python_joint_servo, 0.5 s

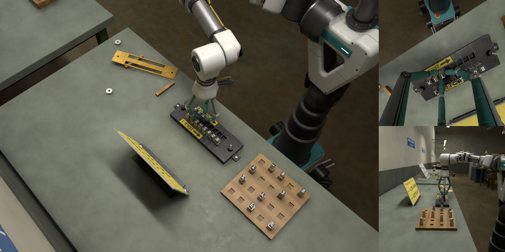R joints 109 50 -101 133 97 -84 42, 458 -145 51, 0 0 -100, 77 64 0, 21, tips 0 -17 199, 14 8 199, -15 8 200. Torso joints 306. Base. Camera 878 383 1090, -29 -43 -85, -83 56 0
arm.servo_j([1.904, 0.870, -1.767, 2.315, 1.698, -1.467, 0.729])
arm.gripper.move(0.021)
arm.move_thumb(0.000, -0.017, 0.199)
arm.move_index(0.014, 0.008, 0.199)
arm.move_middle(-0.015, 0.008, 0.200)
torso.move(0.306)
base.move(0.000, 0.000, 0.000)

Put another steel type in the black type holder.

arm.servo_j([1.961, 0.720, -1.718, 2.254, 1.798, -1.478, 0.813])
arm.move_middle(-0.016, 0.008, 0.200)
